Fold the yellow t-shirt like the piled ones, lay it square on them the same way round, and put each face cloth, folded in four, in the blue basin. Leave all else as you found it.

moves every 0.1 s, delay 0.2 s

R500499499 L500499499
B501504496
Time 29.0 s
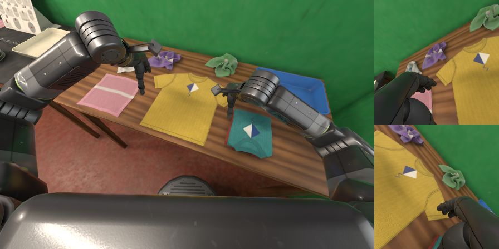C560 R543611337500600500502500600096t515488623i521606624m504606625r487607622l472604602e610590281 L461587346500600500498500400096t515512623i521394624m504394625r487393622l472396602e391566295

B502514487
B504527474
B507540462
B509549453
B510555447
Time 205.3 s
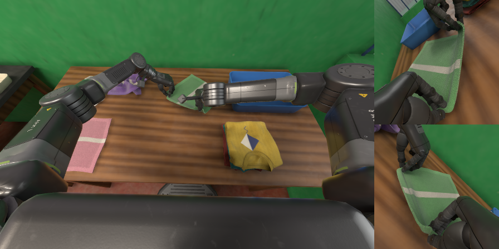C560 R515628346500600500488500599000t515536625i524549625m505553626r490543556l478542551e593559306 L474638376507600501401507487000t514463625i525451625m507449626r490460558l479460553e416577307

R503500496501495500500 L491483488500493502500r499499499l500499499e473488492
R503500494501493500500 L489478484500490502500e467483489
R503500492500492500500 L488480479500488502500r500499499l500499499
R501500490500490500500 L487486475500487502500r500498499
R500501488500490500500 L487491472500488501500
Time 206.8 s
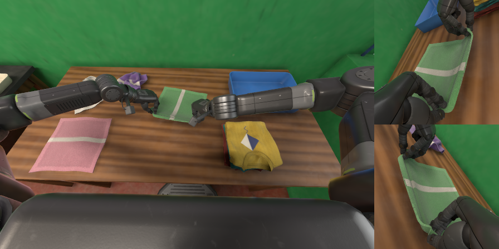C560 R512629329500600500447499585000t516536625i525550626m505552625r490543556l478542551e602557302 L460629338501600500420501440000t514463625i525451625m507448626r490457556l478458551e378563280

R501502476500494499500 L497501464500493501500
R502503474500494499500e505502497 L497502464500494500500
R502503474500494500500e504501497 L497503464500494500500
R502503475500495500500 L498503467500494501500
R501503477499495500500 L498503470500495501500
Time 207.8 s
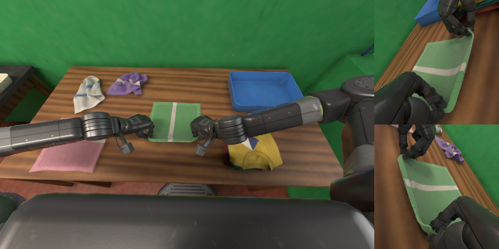C560 R512632309500600501434500575000t516536625i525550626m505552625r490543556l478542551e604561300 L459631310500600500432500427000t513463625i525451625m507448626r490457556l478458551e370565264

hold
R502500500
R502498501500501500500 L499497502500499500500
R502494503500502500500 L499493504500498500500
R502488506500504500500 L499487508500496501500
R502482510500506500500 L500482511500494501500
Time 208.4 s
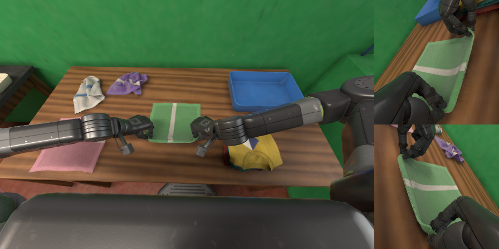C560 R512631309500600500435499576000t516536625i525550626m505552625r490543556l478542551e604561299 L459630310501600500433501426000t513463625i525451625m507448626r490457556l478458551e370565264

R502479514500508500500 L500480515500492501500
R502479518499509499500e496483505 L500479518500491501500
R502480521497510499500e494481505 L500480522498490501500e506493517
R502481525495510499500e494480505 L500481525495489501500
R502483527493511499500 L500483528492489502500
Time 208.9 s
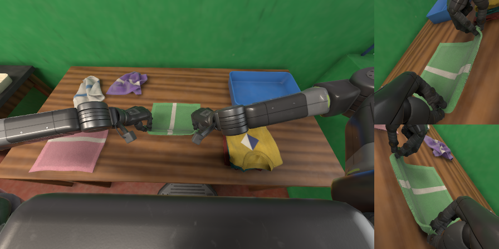C560 R512622316500600499445501584000t516536625i525550626m505552625r490543556l478542551e603554301 L459621317500600499443500418000t513463625i525452625m507448626r490457556l478458551e371563269

R502484529491511499500 L501484530491489502500
R502487530491510499500 L501487531491490502500
R502491530491510499500t504538481 L500491530491490502500
R501496530491510499500 L500496530491490502500
R501501531490510498500 L501501530491490502500
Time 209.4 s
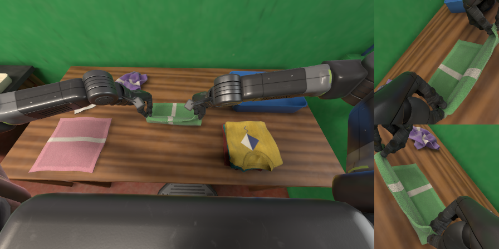C560 R513615330500599485461514591000t516536625i524550626m505552625r490543556l478542551e600548303 L459615331499599484459485410000t513463625i525452625m507448626r490457556l478458551e378561281

R502506531489509498500e481499510 L501506531490491503500
R502510530489509497500 L501510530489491503500
R502512529490509497500 L501512528490492503500
R502514526490508498500 L501514525491493503500
R502516524491507498500 L500516523491494503500
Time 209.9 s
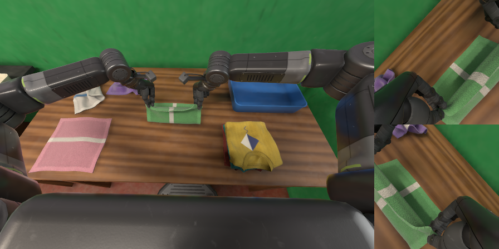C560 R513619344500594467476532592000t515535625i524549625m505552625r490543556l478542551e591549308 L459619345499594467474468409000t513463625i525452625m507448626r490457556l478458551e388562293

R502519521492505498500m499483490 L500518521492495503500
R501521519492504498500 L501520519493496502500
R501521516493503499500 L501521516494497502500
R501519513495503499500 L500519512495497502500e517505511
R501515509496502499500 L500515509496498502500
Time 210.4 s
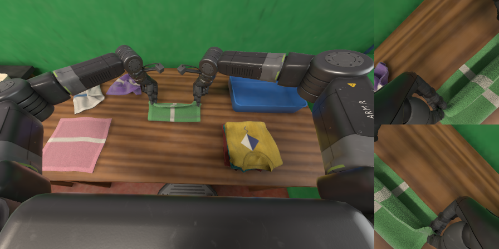C560 R513629354499588453485546587000t516535625i524549625m507552625r490543556l478542551e581556311 L459628355499589454482454413000t513463625i525453625m507448626r490457556l478458551e399566301

R501509504 L500508505498499501500
R501503502 L500503501
hold
hold
hold
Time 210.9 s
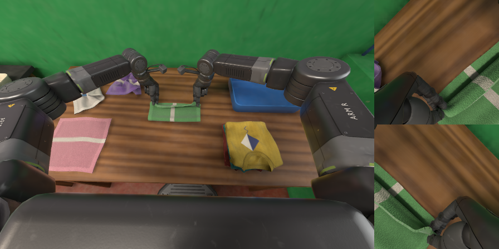C560 R513633356499587450487549586000t516535625i524549625m507552625r490543556l478542551e578559312 L459632358499587450485450415000t513463625i525453625m507448626r490457556l478458551e403567303

R502501498499501500500 L501500499499500500500
R503502498497501500500 L502502498498500500500
R503503498496500500500 L503503498497500500500
R503502498496500500500 L502503498496500500500
R503502498497500500500 L502502497496500500500
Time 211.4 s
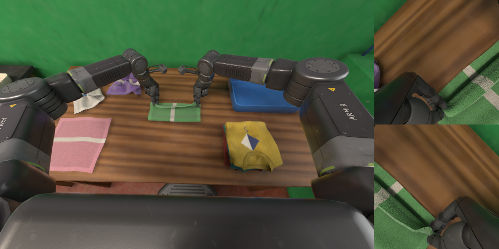C560 R513634356499585448487552584000t516535625i524549625m507552625r490543556l478542551e577560312 L460633357499585448485449416000t513463625i525453625m507448626r490457556l478458551e404567303

R503502498497500500500 L502502497497500501500
L502501498
hold
L500499499500500500500
hold
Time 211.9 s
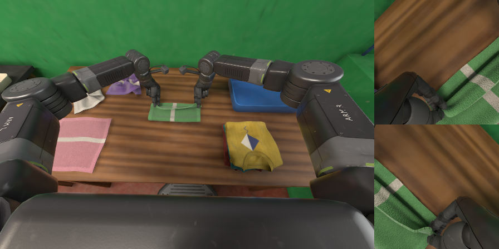C560 R514635355499583444487555582000t516535625i524549625m507552625r490543556l478542551e576561312 L460635356499583444485445418000t513463625i525453625m507448626r490457556l478458551e406568304

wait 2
Rt503530487i496489495m498490494r500500501l500500501 Lt506472487i496509496m498513492r500501502l500501501
Rt501509496i500506500m499506499r500498506l500500503 Lt503494496i500491501m500496497r500502504l501503503
Rt500489499i501520501m499517500r500498505l500499505 Lt502513500i500478501m499484500r500502508l501502507
Rt500484500i499523500m500519501r500498508l501498507 Lt501519500i500478500m499481499r500501505l501502507
Rt499480500i498519499m500519501l501498505 Lt501521501i499481499m497480499
Rt499490500i499511499m500509500r500500504 Lt500510500i499489499m499490499r500500502
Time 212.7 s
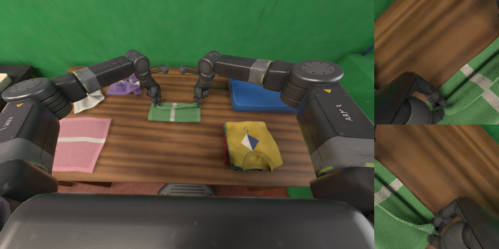C560 R514635355499583444487555582013t516533624i525560626m506562625r490541561l478541555e576561312 L460635357499583444485445418012t515466624i525440626m507439625r490459561l479461555e406568304

Rt500497500i500503500m500503500r500500502 Li499496500m499497500l500500501
Rt500501500l500500501 Lr500500502
Lr500500502
Lt500499500
Lr500501501
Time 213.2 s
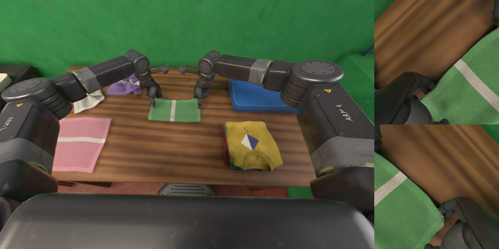C560 R514635356499583444487555582040t515519624i524574626m506574625r490540566l479539559e576561312 L460635357499583444485445418040t515481624i524426625m506426625r490459565l478461559e406568304

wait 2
R503494501502500500500e502493500 L499493501501500500500
R505487503504500500500 L496486503503500500500
R509479505506500500500 L493478506506500500500
R511475505507499500500 L491475506508500500500
R512475504508496501500m500499500 L489475504509501499500
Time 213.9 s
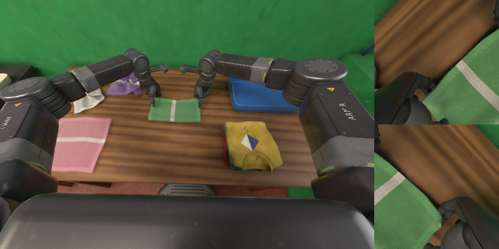C560 R515632357499585447487552584040t515520624i524574626m506574625r490540566l479539560e579557311 L459632358499584446485447417039t515480624i524426625m506426625r490460566l478461559e404566303

R513477500509493502500 L486477501509503499500
R513480498509490503500 L485480499508505498500
R513482497509488503500 L485481498508506498500
R513483497509487504500 L485483498508506498500
R513483496509486504500 L484483497509506498500
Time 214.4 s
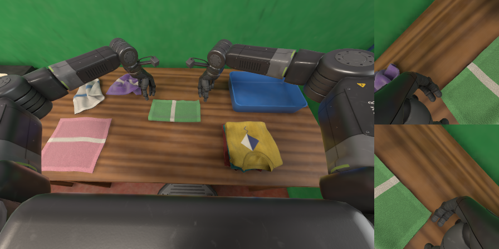C560 R521622358501592460477539589039t515520624i524574626m506573625r490540566l479539560e590552308 L453621360499591459480460411039t515480624i524426625m506426625r490460566l478461559e394562298

R513484494509487504500e523493488 L484485497508506498500
R513486493508487503500 L484485496508506498500
R513488492508487503500 L483487496508506498500e482495482
R512489491509487504500 L483489495508506498500e482494481
R512490489509487504500 L483491494508506498500
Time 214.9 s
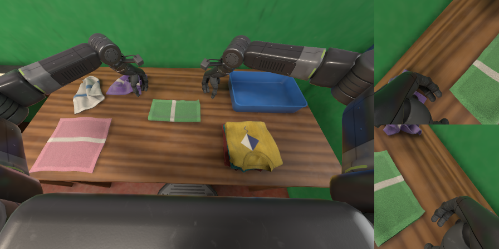C560 R528614357503597475455524586039t515520624i524574626m506573625r490540566l479539560e602549302 L445614359498596473469474408039t515480624i524426625m506426625r490460566l478461559e385560290

R512493488508487504500 L482492494508506498500
R511494487508488503500 L482493493508505499500
R510496487507489503500 L484496493507505499500
R508497488506491502500 L488497494506504499500
R506498491504494502500 L491498496504503499500
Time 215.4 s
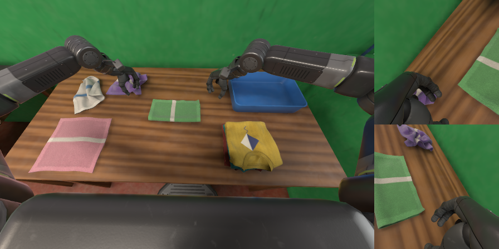C560 R533611353501599490436509576039t515520624i524574626m506573625r490540566l479539560e613550293 L436611357499599487460487409039t515480624i524426625m506426625r490460566l478461559e377559279

R503499494502497501500
hold
L500499499
hold
hold
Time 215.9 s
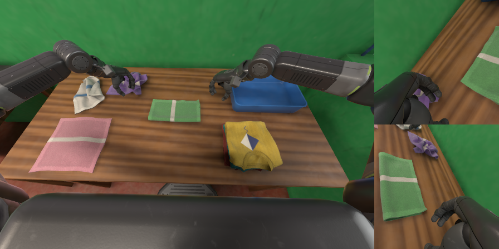C560 R535611350500600495430503572039t515520624i524574626m506573625r490540566l479539560e616551290 L433610357499600492456492410039t515480624i524426625m506426625r490460566l478461559e375559276

hold
R499499501500502500500t500502500i500496500m500497500 L504499500501499500500t500498500i500503500m500502500
R497501504501505500500t500505500i500494500m500495500 L507500501501497500500t500496500i500505500m500504500
R493503507501509500500i500494500m500495500 L512502502502496500500i500505500m500504500
R491505509501511500500t500504500i500495500m500495500 L515504503502495500500t500496500i500505500m500504500
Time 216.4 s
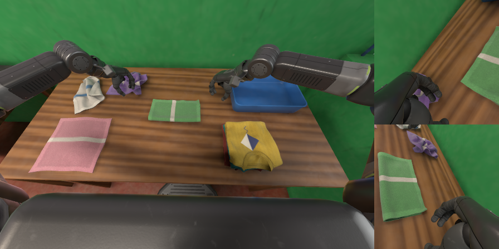C560 R534611351500600495432503574035t515521624i524571626m506571625r490540566l479539560e615551291 L434610357500600492458493410035t515479624i524428625m506428625r490460566l478461559e375559277

R488506510502514500500t500504500 L518507504503494500500t500497500i500504500m500504500
R486508510502515500500 L520509505503493500500t500497500m500504500
R484510510502516499500t500506499i500496499m500497499r500500499l500500499 L522511506503492500500t500497500
R484512511502516499500t500501500i500499500m500499500r499500500l500499500 L521512506503492501500t500493499i500504499m500503499r500500499
R483514510502516499500t500503499i500498499m500498499e478508516 L521513506503492501500t499500500i500501500m500501500r500499500
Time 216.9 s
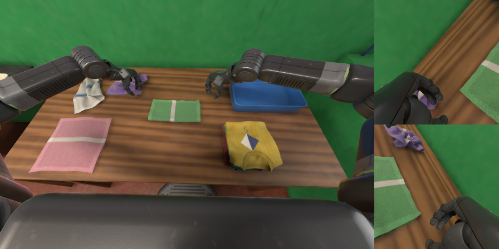C560 R528615356499600497451502587023t515528624i524565626m506566625r490540566l479539559e608554297 L442615360500600496468497405025t515474624i524434625m506434625r490460566l478461559e379562282

R482514509502515500500t500499500i500502500m500501500r500500501l500500501e476508516 L522514505503493500500t500497500i500502500m500502500
R481516508500514499500 L522516506500494500500t501490498i499505499m500505499r500499498l501499498
R481518508498512499500m500501501 L522518507498496501500t500501500i500499500m500499500r500500501l500500501e519508519
R481519508497510499500t500499501 L520520507497497501500m500498501r500501501
R482520507497508499500 L519519506497498501500
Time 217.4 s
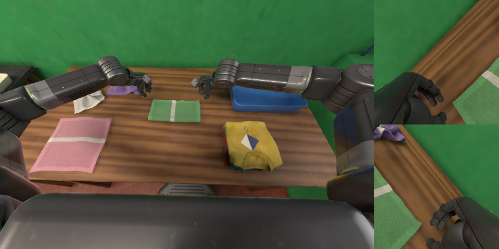C560 R519623361500600498474502597022t515528624i524566625m506565625r490540566l478539560e596558305 L453623363500600498479498402012t516466623i523439625m506438624r490459565l479461558e387567290

R485516505497506499500 L515516504497498501500t500503501
R489512502498504500500 L511511503498499501500
R495505500499503500500 L506505502
L503501500
R500499500 L501499499500500500500
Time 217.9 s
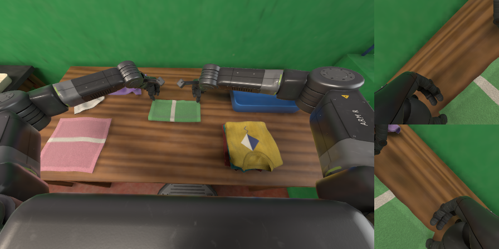C560 R512631363501600493484507598023t515528625i524566625m506565626r490540567l478539560e586563308 L459630365498600493481493402023t515472624i524435625m506435626r490460566l478461560e394570295

hold
R500499499
R501500499 L501500500
R501502501 L501502501
R501506503 L501505502
R500510504 L500510503
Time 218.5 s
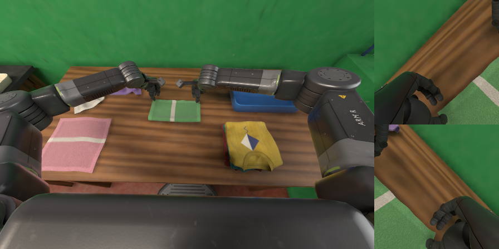C560 R512631363501600493484507599023t515528625i524566625m506565626r490540567l478539560e586563309 L459631366498600493481493402023t515472624i524435625m506435626r490460566l478461560e394571295

R501513503 L500513502
R501514501 L500515501
R501512500 L501512500
R501509499 L500509499
R500505499 L501505499
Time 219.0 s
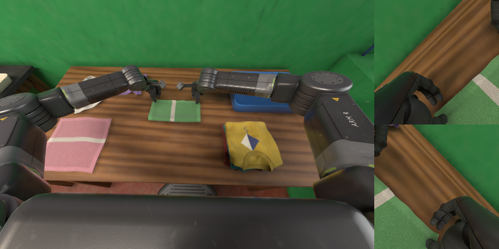C560 R512637365501600493484507599023t515528625i524566625m506565626r490540567l478539560e584567308 L459637367498600493481493402023t515472624i524435625m506435626r490460566l478461560e395574296

hold
hold
R501503499
hold
Rt500504500i500498500m500497500 Lt500497500i500502500m500503500
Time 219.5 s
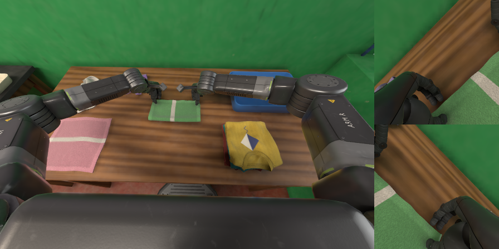C560 R512638365501600493484507599023t515528625i524566625m506565626r490540567l478539560e584568309 L459638368498600493481493402022t515472624i524435625m506435626r490460566l478461560e396574296

Rt500506500i500496500m500495500 Lt500495500i500504500m500506500
Rm500494500 Lt500495500i500504500
Rt501502499i500496500m500494499 Lt500494500i500504500m500506500
Rt501501499i500496500m500494499 Lt500494500i500504500m500506500
Ri500496500m500495500 Lt500494499i500504500m500506499
Ri500495500m500496500 Lt501493499i500505500m500506499
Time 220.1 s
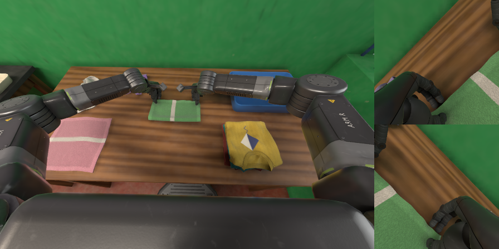C560 R512638365501600493484507598016t514529625i524561625m506558625r490540567l478539560e584568309 L459638368498600493481493402013t514469625i524440625m506441626r490460566l478461560e396574296

Rt500501500i500495500m500496500 Lt501492499i500505500m500506499
Ri500495500m500495500 L500501499i500505500m500505500
Ri500495500m500495500 Lt500496500i500505500m500504500
Ri500495500m500495500 Lt500499500i500506500m500505500
Ri500494499m500496500 Lt500499499i500506499
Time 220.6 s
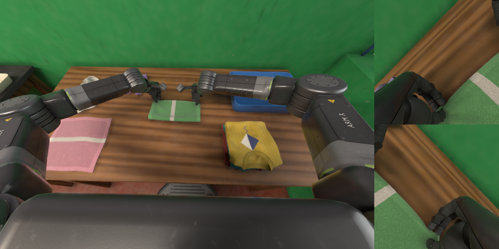C560 R512638366501600493484507598011t515528624i524555626m506552625r490540567l478539560e584568309 L459638368498600493481493402003t515464625i524445626m506448625r490460566l478461560e396574296

Ri500494499 Lt500494499i499503499m500502499
Rt502515497i498493498m499495497r500500498l501500499 Lt502480494i497507497m499507496r500500498l501499498
Rt503528491i496489495m499489493r500500497l501500497 Lt503468487i496513494m498513492r500500497
Rt505538484i494484492m498485490 Lt505460480i495518491m497518488l501499497
Rt505537484m499486491r500500497l501500497 Lr500500497l501500497
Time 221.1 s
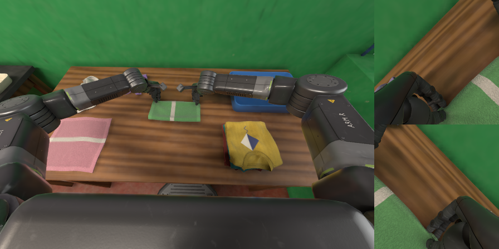C560 R512638366501600493484507599003t515529624i524549625m506546624r490540566l479539560e584568309 L459638368498600493481493402000t515464625i524449626m507450626r490460565l479461559e396574296

Rr500500497l501500497 Lr500500497
Ri495484492m498485491r500500497 Lr500500497l500500498
Rt505536483r500500497l500500498 Lr500500497l500500498
Rt505537483i494483491r500500497l500500498 Ll500500498
Rl500500498 Lr500499497l500499498
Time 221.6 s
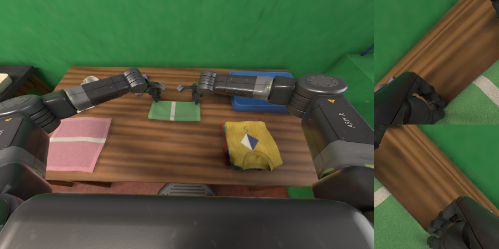C560 R512638365501600493484507598000t514532624i523548625m506546625r490540561l479539555e584568309 L459638368499600493481493402000t514462625i523449626m507450626r490460561l479460555e396574296

R502501499i494482491r500501498l500501498e501497500 L499499499l500499498
R501499497501500500500i493483492r500501498 L499497498501500500500l500499498
R501494494502500500500l500501499 L499492495502500500500t506463481r499499498
R501488491503500500500t505538483r499501499l500501499 L499487492503500500500l500499499
R501483489504500501500 L500482490504500499500r500499499l500499499
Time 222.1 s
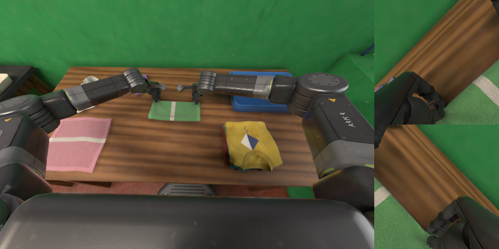C560 R512638365501600494484507599000t515532625i524547625m506546625r491540558l479540552e584567309 L459638367499600494481494402000t514462625i523449626m507450626r490459558l479459552e395574295

R502481489504500501500r499501499l500501499 L500480489504500499500r500498499
R501484491503500501500t505538482r500502499 L500483490503500500500e492492496
R501487494502500500500 L500487493502500500500
R501492496 L500493496
R501496497501500500500 L500496498
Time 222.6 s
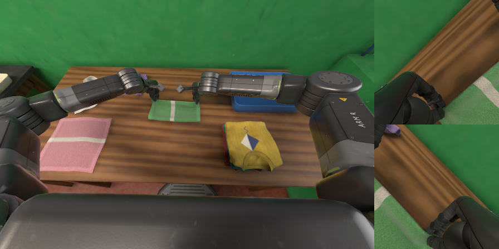C560 R512631361500600499484501599000t515532625i524547625m506546625r490542556l478542551e588564308 L459630363499600500481500402000t514462625i523449626m507450626r490457556l478458551e391571293

hold
hold
hold
R501498497498499500500 L500498497499500500500
R501496495496499500500 L500496495496500500500
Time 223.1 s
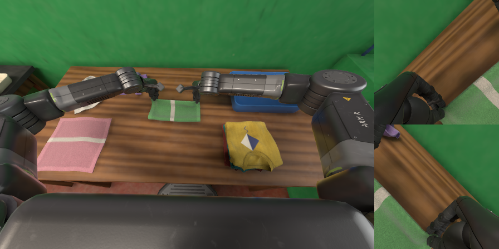C560 R512629360500600500484500599000t515532625i524547625m506546625r490543556l478542551e589564307 L459629362500600500481500402000t514462625i523449626m507450626r490457556l478458551e390571292

R501493492493500500500 L501493491493500500500
R501491488490500500500e499489502 L501491488490500500500
R501490486488500500500 L501490485488500501500
R501489486488500500500 L500489485488500501500
R501490486488500500500 L500490485488500500500
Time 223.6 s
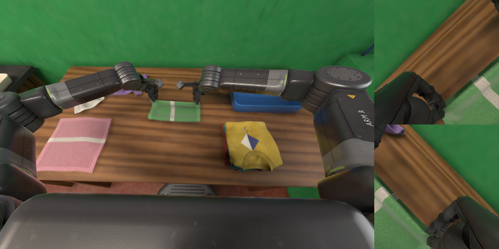C560 R512627355500599487484513598000t515532625i524547625m506546625r490543556l478542551e589560308 L459626357500599487481487403000t514462625i523449626m507450626r490457556l478458551e390568293

R501490487488500501500 L500490486488500500500
R501492490491500500500 L500492489491500500500
R501494493494500500500 L501494492494500500500
R501497495497500500500 L501497496497500500500
hold
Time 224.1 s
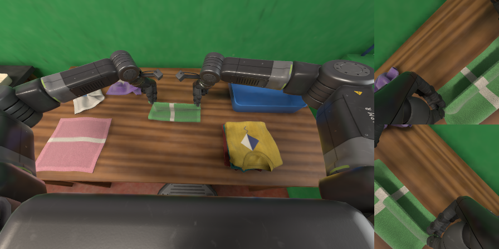C560 R512623349500596471484529594000t515532625i524546624m506546625r490543556l478542551e589558308 L459622351500596471481471406000t514462625i523449626m507450626r490457556l478458551e391566294

hold
hold
hold
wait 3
R501501501499500500500 L500500502499500500500
R501503504 L500503504
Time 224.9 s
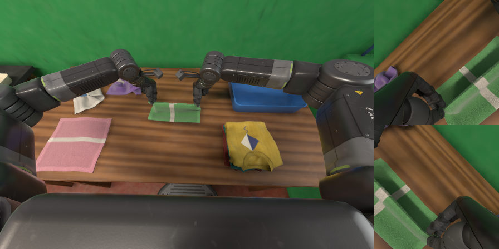C560 R512623349499595470484530594000t515532625i524546624m506546625r490543556l478542551e589558308 L460622351500595470481470406000t514462625i523449626m507450626r490457556l478458551e391565295

R501506506499500500500 L501506508
R502509508499500500500 L501509510499500501500
R502511509498500500500 L501511511498500501500
R502513509 L502513511498500500500
R502514507498500500500 L502514510498500500500
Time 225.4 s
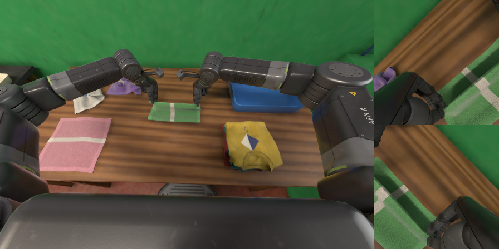C560 R512626352499594467484532593000t515532625i524546624m506546625r490543556l478542551e587560309 L460626355499595467482468407000t514462625i523449626m507450626r490457556l478458551e394567297

R502515506498500500500 L501515509498500500500
R502514505498499500500 L501514507498500500500
R502514504498500500500 L500514505498500500500
R501512502 L501511503
R501508501499500500500 L500508501499500500500e504501503
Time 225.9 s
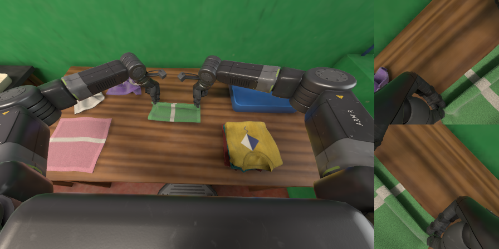C560 R513634356500593464484536592000t515532625i524546624m506546625r490543556l478542551e584564309 L460633359499593464481464408000t514462625i523449626m507450626r490457556l478458551e399570299

R501504500e498500501 L500504500
Re499498501
hold
hold
Rt504535485i495488494m498488492 Lt505467484i497515493m498514491r500500501l500500501
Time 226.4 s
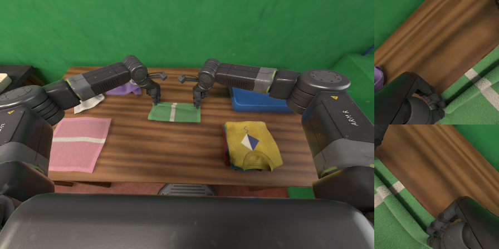C560 R513636356500593463484537592000t515532625i524546624m506546625r490543556l478542551e583565309 L460636360500593463481463409000t514462625i523449626m507450626r490457556l478458551e400571300

Rt502518493i499501499m500502497r500499502l501498502 Lt503485493i500501498m499501496r500502503
Rt501498499i500517501m500516501r500498507l500499505 Lt502507499i501486501m500484500r500501505l500501504
Rt500490500i500517500m500520501r500498509l500498505 Lt501516500i501481501m500484500r500502505l501502505
Rt500485500i500520499m499521500l500499504 Lt500519501i500483499m500481500r500501504
Rt499490501i500513500m500513500r500500504l500500502 Lt500513501i500490499m500490500r500500502
Ri500506500m500506500l500500502 Lt500504500i500497499m500496500r500500502l500500502
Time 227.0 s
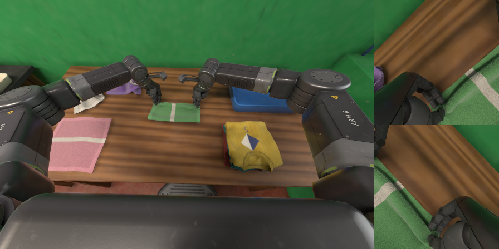C560 R513636356500593463484537592018t515529624i524562625m506562626r490540563l478540556e583565309 L460636360499593463481463409020t515470624i524434626m506435625r490459561l478460555e400571300

Rr500500501 Lr500500502
Rl500500502 Li500501500r500500502l500500502
Rl501500501 Lr500500502
Rl501500501
hold
Ll501501501
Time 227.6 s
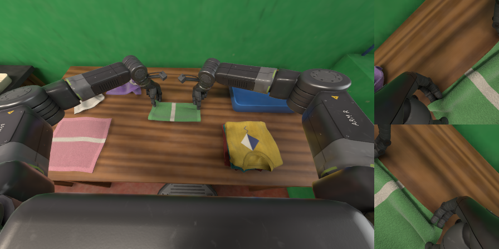C560 R513636356500593463484537592033t515522625i524571625m506571625r490540566l479539559e583565309 L460636360500593463481463409033t515477624i523429625m506429625r490459565l478460559e400571300

R501498499 L501497500
R502493501501499501500 L499492501501500500500
R504486503502499501500 L497486503502500500500r500500501
R506478504504498501500 L494478504504500500500
R508474504505497501500 L492474504505500500500
R510474502506494501500 L489473503506502500500
R510478500506490502500 L489477500505503500500
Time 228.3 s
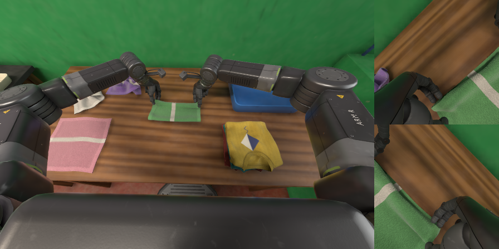C560 R514630358499594466482533593034t515522625i524571625m506571625r490540566l479539559e586561308 L459630361500594466481467408033t515477624i523429625m506429625r490459566l479461560e397568299

R510481498506487503500 L487479499505504499500
R511482497505485503500 L486481499505505499500
R511483496505485503500e517493492 L485483498505506499500
R510485496505485503500e517493491 L485484497505506499500
R510486495505485503500 L484484496504505499500
